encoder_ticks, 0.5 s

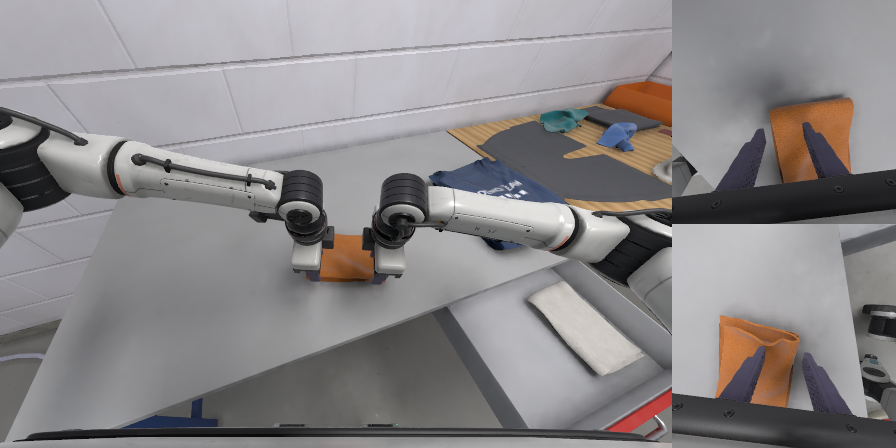R joints 71 31 -82 113 -116 93 173, 430 -95 863, 19 -1 -98, -98 6 -19, 56. L joints 95 21 -108 107 78 -72 -5, 438 47 863, 19 -1 -98, 98 -6 19, 56. Torso joints 361. Base. Head 0 48. Camera 149 0 1328, 67 0 -74, 0 -100 0
2856,2402,1117,3334,725,3109,4013,56,3127,2287,820,3265,2939,1229,1997,56,361,0,0,2048,2048,2594

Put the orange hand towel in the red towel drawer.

2817,2402,1089,3319,663,3070,4006,56,3083,2280,790,3251,2870,1265,2018,56,362,0,0,2048,2048,2594
